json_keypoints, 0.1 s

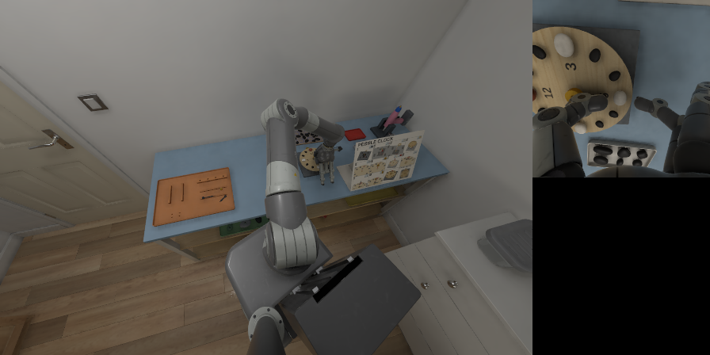R 364 -524 54, 0 1 -100, -93 36 1, 40, tips 0 -33 158, 30 121 160, 0 31 160, -30 122 159. Base. Head -34 57. Camera -2 117 940, 46 -31 -83, -56 -83 0
{"arm": {"points": [364.7, -525.5, 174.4, 392.2, -535.0, 54.2, 336.2, -513.5, 54.6], "thumb": [0.0, -32.7, 157.7], "index": [30.3, 121.0, 160.4], "middle": [0.0, 30.5, 160.0], "ring": [-30.3, 122.3, 159.1]}, "base": [0.0, 0.0, 0.000], "head": [-0.592, 0.988]}

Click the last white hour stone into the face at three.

{"arm": {"points": [364.8, -525.7, 181.2, 392.3, -535.2, 61.0, 336.2, -513.6, 61.5], "thumb": [0.0, -33.0, 157.9], "index": [30.3, 126.0, 156.4], "middle": [0.0, 30.7, 159.9], "ring": [-30.3, 123.4, 157.9]}, "head": [-0.590, 0.987]}
